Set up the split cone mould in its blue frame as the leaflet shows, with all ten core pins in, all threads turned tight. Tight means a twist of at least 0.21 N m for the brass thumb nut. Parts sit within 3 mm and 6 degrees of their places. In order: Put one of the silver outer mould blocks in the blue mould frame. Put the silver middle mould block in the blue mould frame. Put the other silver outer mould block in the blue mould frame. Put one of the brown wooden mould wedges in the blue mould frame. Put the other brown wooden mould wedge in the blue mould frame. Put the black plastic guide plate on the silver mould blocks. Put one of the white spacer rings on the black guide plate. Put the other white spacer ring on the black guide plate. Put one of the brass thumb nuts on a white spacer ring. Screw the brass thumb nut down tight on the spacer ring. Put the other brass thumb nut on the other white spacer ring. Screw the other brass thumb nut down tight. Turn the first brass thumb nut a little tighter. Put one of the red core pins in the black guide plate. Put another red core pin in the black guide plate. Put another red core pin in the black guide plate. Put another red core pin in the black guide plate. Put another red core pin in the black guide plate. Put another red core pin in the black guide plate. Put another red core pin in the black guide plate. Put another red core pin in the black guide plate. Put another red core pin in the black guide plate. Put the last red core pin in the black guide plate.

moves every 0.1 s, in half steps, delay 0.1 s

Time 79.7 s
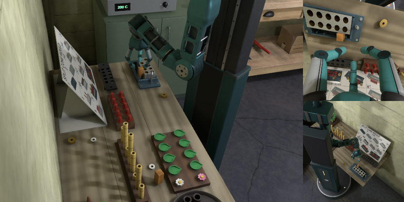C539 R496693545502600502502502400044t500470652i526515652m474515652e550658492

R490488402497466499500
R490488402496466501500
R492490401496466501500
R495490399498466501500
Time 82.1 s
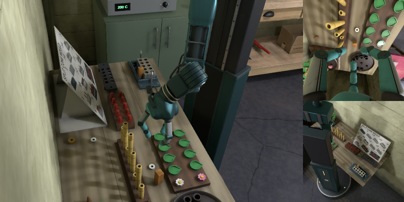C539 R517680418497600495600503499044t500470652i526515652m474515652e547656477

R512590475507484495500
R507586493503492498500
R503572501
R502554503
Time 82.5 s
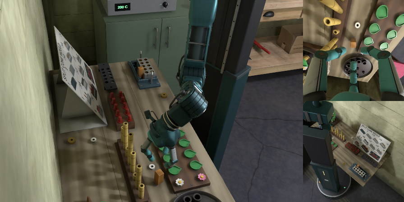C539 R520697412500600501600500509044t500470652i526515652m474515652e547656479

R502538503
R501520502
hold
hold
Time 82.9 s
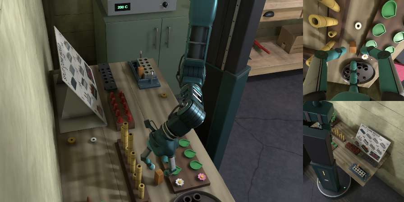C539 R520704412500600500600500508044t500470652i526515652m474515652e548657480

hold
hold
R502516503
R502532503
R501538502
